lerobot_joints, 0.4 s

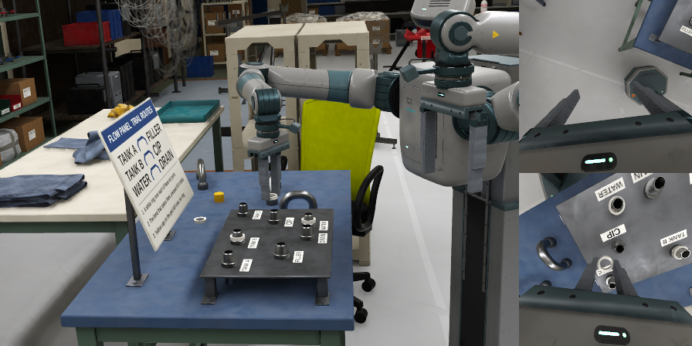R joints 97 42 -94 122 -85 88 -40, 501 -174 128, 0 -1 -100, 87 50 -1, 37. L joints 2 117 12 106 120 -95 20, 422 531 349, 0 0 -100, 0 -100 0, 128. Torso joints 695. Base. Camera 1170 1549 725, -33 -90 -28, -93 36 -5
{"right_j1.pos": 97.0, "right_j2.pos": 41.7, "right_j3.pos": -94.1, "right_j4.pos": 122.4, "right_j5.pos": -85.4, "right_j6.pos": 88.0, "right_j7.pos": -39.6, "right_grip.pos": 29, "left_j1.pos": 2.1, "left_j2.pos": 117.5, "left_j3.pos": 12.1, "left_j4.pos": 106.1, "left_j5.pos": 120.4, "left_j6.pos": -94.8, "left_j7.pos": 19.9, "left_grip.pos": 100, "t1.pos": 695.0, "forward.pos": 0.0, "left.pos": 0.0, "turn_left.pos": 0.0}

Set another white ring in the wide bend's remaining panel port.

{"right_j1.pos": 96.6, "right_j2.pos": 39.0, "right_j3.pos": -93.7, "right_j4.pos": 121.2, "right_j5.pos": -85.7, "right_j6.pos": 87.7, "right_j7.pos": -38.2, "right_grip.pos": 24, "left_j1.pos": 2.2, "left_j2.pos": 117.5, "left_j3.pos": 12.1, "left_j4.pos": 106.1, "left_j5.pos": 120.4, "left_j6.pos": -94.8, "left_j7.pos": 20.0, "left_grip.pos": 100, "t1.pos": 695.1, "forward.pos": 0.0, "left.pos": 0.1, "turn_left.pos": 0.0}
